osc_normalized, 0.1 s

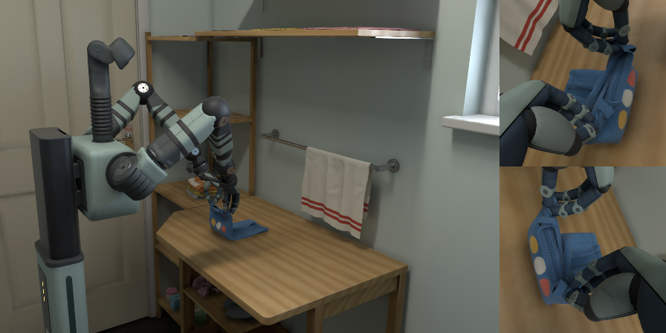R 468 -60 124, -17 -2 -98, 82 54 -16, 0, tips 14 36 103, 18 48 105, 4 48 105, -11 42 102. L 468 56 127, -18 0 -98, -83 53 15, 0, tips 14 -38 101, 17 -49 105, 3 -49 105, -11 -45 103. Base. Camera -411 -1492 726, 55 80 -25, 83 -56 1

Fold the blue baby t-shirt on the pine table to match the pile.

[0.000, 0.000, 0.000, 0.000, 0.000, 0.000, 1.00, 0.000, 0.000, 0.000, 0.000, 0.000, 0.000, 0.000, 0.000, 0.000, 0.000, 0.000, 0.000, 0.000, 0.000, 0.000, 0.000, 0.000, 0.000, 1.00, 0.000, 0.000, 0.000, 0.000, 0.000, 0.000, 0.000, 0.000, 0.000, 0.000, 0.000, 0.000, 0.089, 0.000, 0.000]
